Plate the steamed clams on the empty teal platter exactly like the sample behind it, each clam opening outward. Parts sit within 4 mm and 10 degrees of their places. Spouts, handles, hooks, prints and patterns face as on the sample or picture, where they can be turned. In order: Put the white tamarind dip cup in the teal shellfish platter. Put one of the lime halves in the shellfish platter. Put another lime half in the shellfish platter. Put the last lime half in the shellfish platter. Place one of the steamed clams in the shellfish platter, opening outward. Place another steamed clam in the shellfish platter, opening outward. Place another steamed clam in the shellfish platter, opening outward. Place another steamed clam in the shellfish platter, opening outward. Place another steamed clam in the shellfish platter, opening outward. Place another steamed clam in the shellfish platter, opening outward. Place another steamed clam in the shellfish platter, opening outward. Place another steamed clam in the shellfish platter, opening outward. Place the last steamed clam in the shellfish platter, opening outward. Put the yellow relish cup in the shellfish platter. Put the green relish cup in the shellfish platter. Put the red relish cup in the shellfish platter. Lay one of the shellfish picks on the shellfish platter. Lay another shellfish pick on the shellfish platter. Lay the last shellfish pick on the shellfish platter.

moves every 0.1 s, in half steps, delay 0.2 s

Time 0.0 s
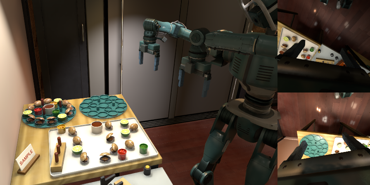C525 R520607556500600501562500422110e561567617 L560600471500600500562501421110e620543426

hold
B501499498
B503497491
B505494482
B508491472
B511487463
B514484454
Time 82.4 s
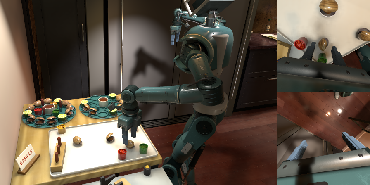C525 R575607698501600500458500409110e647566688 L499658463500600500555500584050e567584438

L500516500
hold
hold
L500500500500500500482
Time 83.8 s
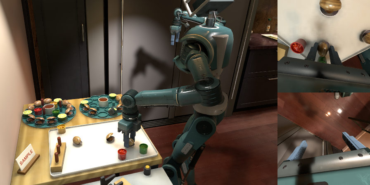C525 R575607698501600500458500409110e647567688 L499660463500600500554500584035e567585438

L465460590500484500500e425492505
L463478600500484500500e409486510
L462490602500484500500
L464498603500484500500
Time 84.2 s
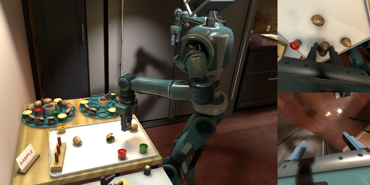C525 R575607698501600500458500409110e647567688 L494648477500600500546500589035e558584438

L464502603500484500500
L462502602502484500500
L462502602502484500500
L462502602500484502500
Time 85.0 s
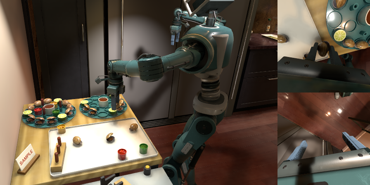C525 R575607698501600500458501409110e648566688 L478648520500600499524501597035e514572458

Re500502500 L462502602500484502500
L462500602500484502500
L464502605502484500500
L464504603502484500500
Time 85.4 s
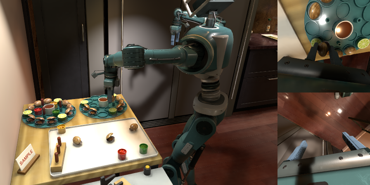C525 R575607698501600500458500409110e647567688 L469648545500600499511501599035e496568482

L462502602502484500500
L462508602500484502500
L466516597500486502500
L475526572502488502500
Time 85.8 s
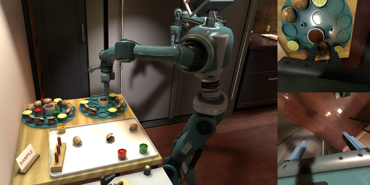C525 R575607698501600500458501409110e647567688 L462648564500600500500500600035e490569498

L484530542502492500500
L492520517
hold
L498500500500500502500
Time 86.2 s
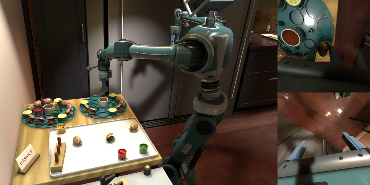C525 R575607698501600500458500409110e647567688 L457653579500600500492500600035e488574515

hold
hold
L500510498
L501522496
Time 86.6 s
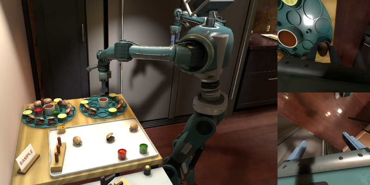C525 R575607698501600500458500409110e647567688 L457654580499600500491500600035e488575516

L500532498
L500534500
L502532500
L500522498500500500511
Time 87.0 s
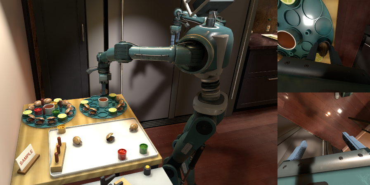C525 R575607698501600500458500409110e647567688 L457659580499600500491500600035e488578517

L500510500
L500504500
hold
hold
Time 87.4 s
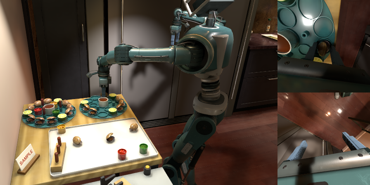C525 R575607698501600500458500409110e647567688 L457663579500600500491500600045e489579518

hold
L500482500
L500458500
L498426498
L504410491500498500504
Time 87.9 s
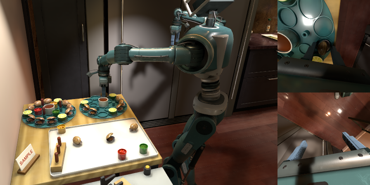C525 R575607698501600500458500409110e647567688 L457659580499600500491500600046e488577517

L521426462500492500500
L539456429500488500500
L550484409500486498500e517472399
L553498403500484498500
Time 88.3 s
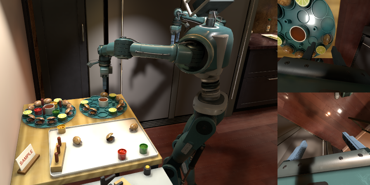C525 R575607698501600500458500409110e647567688 L460645574499600500488500599050e489570510

L555504404498484498500
L553504403498484500500
L553504403498486500500
L553504401500486498500
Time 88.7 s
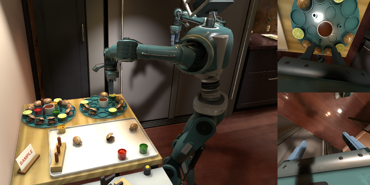C525 R575607698501600500458500409110e647567688 L471644554499600500477500597050e493566489

L553502403500484498500
L553502403498484500500
L554504406498486500500
L552504405500486498500
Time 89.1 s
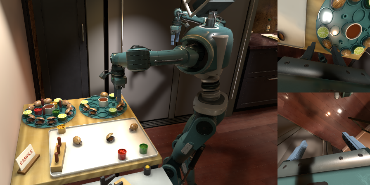C525 R575607698501600500458500409110e647567688 L482645534499600501466499594050e504568468

L553504403500484498500
L553506403498484500500
L552510405498486500500
L551516411498486500500
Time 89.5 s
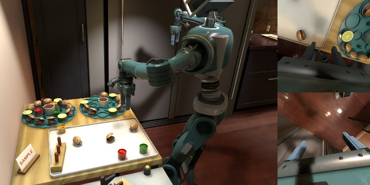C525 R575607698501600500458500409110e647567688 L494646511499600500455499589050e530577446

L538526433500488498500
L522530458500492498500
L508522481498496500500
L503508495
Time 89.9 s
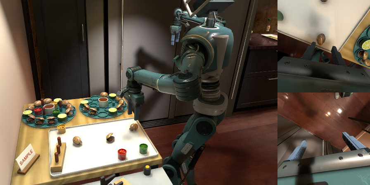C525 R575607698501600500458500409110e647567688 L502650497500600501448499585050e549582439

hold
hold
L498512500500492500500
L498528500500486500500
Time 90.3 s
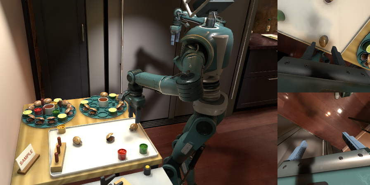C525 R575607698501600500458500409110e647567688 L503651496500600500447500585050e550582439

L498544498500484500500
L500552498500486500500e474478504
L500548500
L500534500
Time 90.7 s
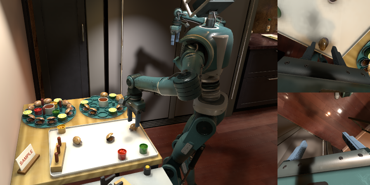C525 R575607698501600500458500409110e647567688 L503660496500600500438500579050e546580440

L500518500
hold
hold
L500500500502500500482
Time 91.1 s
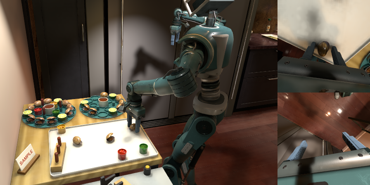C525 R575607698501600500458500409110e648566688 L503664496500600500438500578050e543579441

hold
L500500500500500500500
hold
hold
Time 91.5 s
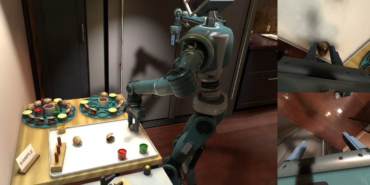C525 R575607698501600500458500409110e648566688 L503664496500600500438500578036e544579441

hold
L500478500500500500496
L497454505500498500500
L479436522500494500500
L460430542500490500500
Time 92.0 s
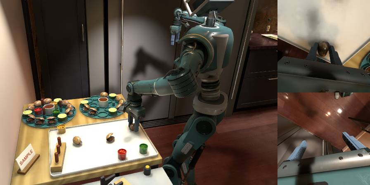C525 R575607698501600500458500409110e648566688 L502663496500600500438500578035e544579440

L439442560500486500500
L426462573500484500500
L420482580500486500500
L419494584500486500500
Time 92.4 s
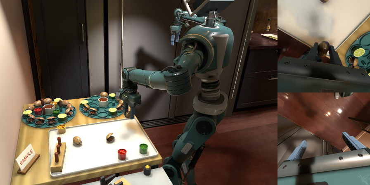C525 R575607698501600500458500409110e648566688 L495650503500600500433500574035e536578443

L420500582500484500500
L420502582500484502500
L420504582500486502500e423486587
L420504582502486502500e430488593
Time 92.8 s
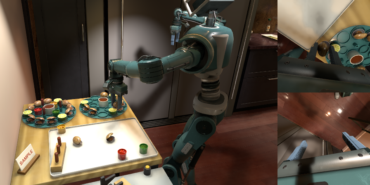C525 R575607698501600500458501409110e648566688 L478647521501600500425501566035e514574457

L418502582502486502500
L420502582500484500500
L420502582500484500500
L420504582500486502500
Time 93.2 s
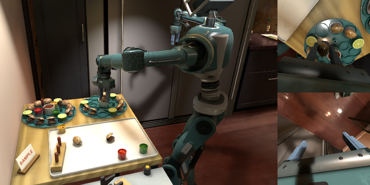C525 R575607698501600500458500409110e648566688 L459648540500600500417500556035e496572482

L418510580500486502500
L423518577502486502500
L442528557502488502500
L463530535500492502500
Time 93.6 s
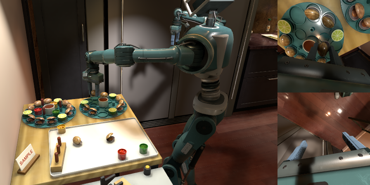C525 R575607698501600500458501409110e648566688 L442649558501600500412501547035e489577506

L482522514
hold
hold
hold
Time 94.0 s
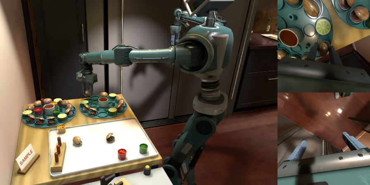C525 R575607698501600500458500409110e648566688 L435654565500600500409500542035e489580515

hold
L500520498
L501538496
L500544498
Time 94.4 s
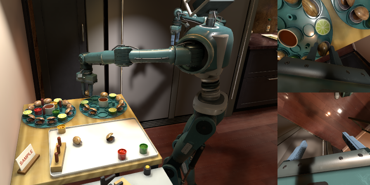C525 R575607698501600500458500409110e648566688 L435654564500600500409500542035e489580515

L498534500500498500511
L500520500
hold
hold
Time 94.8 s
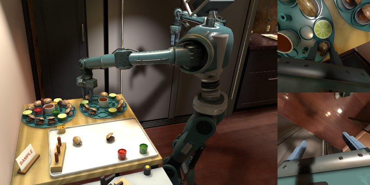C525 R575607698501600500458500409110e648566688 L435662564500600500409500542044e489585517

L500500500
hold
hold
L500480500
L500454500
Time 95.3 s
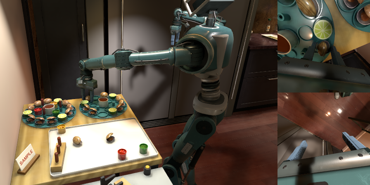C525 R575607698501600500458500409110e648566688 L435663564500600500409500542046e489585517

L501424496
L507410487500500500504
L520428455
L534460422e512460400
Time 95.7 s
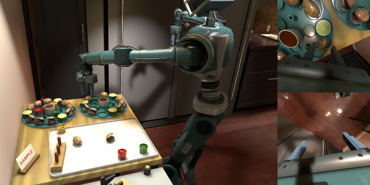C525 R575607698501600500458500409110e648566688 L436649563500600500409500542050e488578512

L543488399
L546498396
L548504396
L548504398
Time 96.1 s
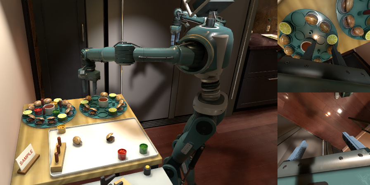C525 R575607698501600500458500409110e647567688 L443644547500600500409500542050e491572496

L548504398
L546502398
L546504396
L546504396
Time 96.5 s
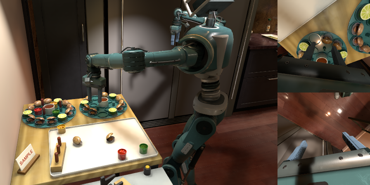C525 R575607698501600500458500409110e647567688 L453644525499600500409499542050e500572473

L548504398500498498500
L548502398
L546502398
L546504398
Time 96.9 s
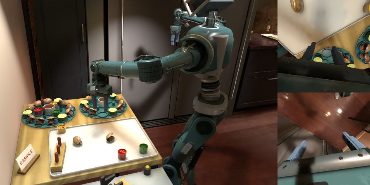C525 R575607698501600500458500409110e647567688 L463645504500600500409500541050e515574456

L545510400
L545518403
L533526428
L520530455
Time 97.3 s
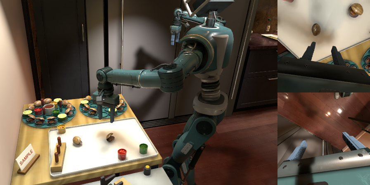C525 R575607698501600500458500409110e647567688 L474647480500600500409500541050e538578443

L509522479
hold
hold
hold
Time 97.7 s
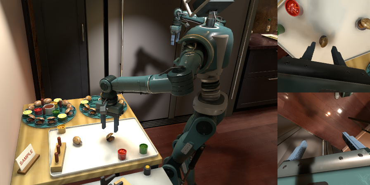C525 R575607698501600500458500409110e647567688 L477652474500600500409500541050e542578441

L500512502500502500500
L500526502500504500500
L500544500500504500500
L500554500500504500500
L500548500
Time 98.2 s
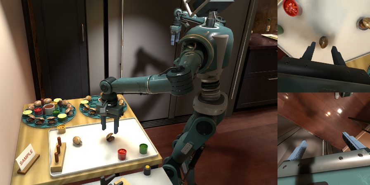C525 R575607698501600500458500409110e647567688 L477654474500600500409500542050e541578441

L502534500
L500516500
hold
L500500500
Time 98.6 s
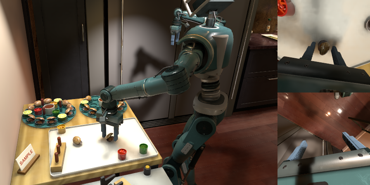C525 R575607698501600500458500409110e647567688 L476664474500600500410500544050e537578443

L500500500500500502482
hold
L500500500500500500500
hold
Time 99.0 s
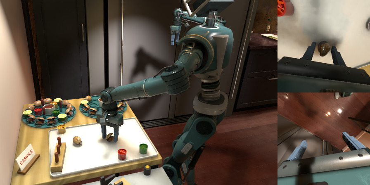C525 R575607698501600500458500409110e647567688 L477664474499600500410499544039e537578443

hold
L500500500500500500496
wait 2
L500480500
L499462504500502500500
